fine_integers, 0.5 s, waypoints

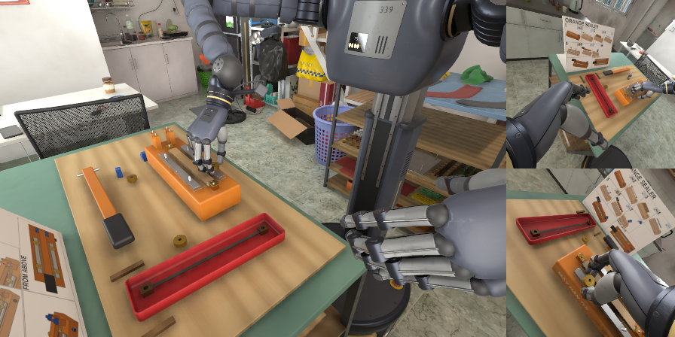R 495 -132 97, 0 -1 -100, 93 36 0, 29, tips 15 24 124, 24 68 125, 6 69 126, -10 39 64, -21 39 58. L 516 297 255, -36 -74 -57, -93 31 18, 96, tips 15 12 123, 21 -106 124, 4 -106 125, -13 -107 122, -28 -104 102. Base. Camera 766 371 441, -51 -67 -54, -78 63 -3
49512,-13163,9671,17746,25863,-123,2901,1461,2448,12447,2391,6813,12523,629,6885,12560,-990,3948,6386,-2119,3931,5821,51642,29688,25500,13846,-17358,5070,9600,1505,1199,12309,2108,-10565,12424,401,-10619,12530,-1254,-10691,12154,-2814,-10436,10222,0,0,0

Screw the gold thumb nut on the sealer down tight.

49697,-13166,9734,11432,29248,-34,2895,1424,2504,12450,2389,6739,12532,628,6892,12557,-991,4051,6569,-2139,3962,5918,51697,29771,25532,13846,-17357,5073,9600,1502,1196,12309,2112,-10563,12425,401,-10617,12531,-1257,-10692,12154,-2817,-10435,10223,2,2,4
